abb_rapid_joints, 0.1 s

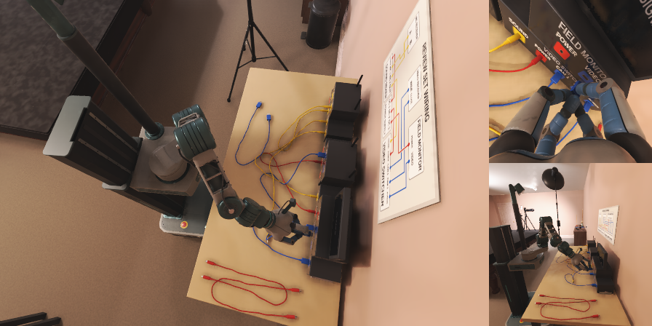R joints -46 104 37 100 -33 10 53, 602 -217 102, 69 -8 -72, -9 -100 2, 0, tips 0 -10 158, 26 0 157, 0 9 157, 9 0 141. Torso joints 572. Base. Camera 506 -336 1064, -13 36 -92, 99 11 -10
MoveAbsJ [-46.2,103.8,37.4,100.1,-32.9,9.6,52.6], vmax, fine, tool0;
g_MoveTo 0.0;
Set_thumb [0.0,-9.8,157.9];
Set_index [26.4,0.0,157.2];
Set_middle [0.0,8.6,156.6];
Set_ring [9.2,0.0,141.5];
Set_torso [572.0];
Set_base [0.0,0.0,0.0];

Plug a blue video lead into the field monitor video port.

MoveAbsJ [-46.4,105.0,38.8,100.5,-35.2,6.4,50.1], vmax, fine, tool0;
g_MoveTo 0.2;
Set_thumb [0.0,-6.8,156.5];
Set_index [25.2,0.0,156.8];
Set_middle [0.0,1.3,152.6];
Set_ring [7.0,0.0,143.4];
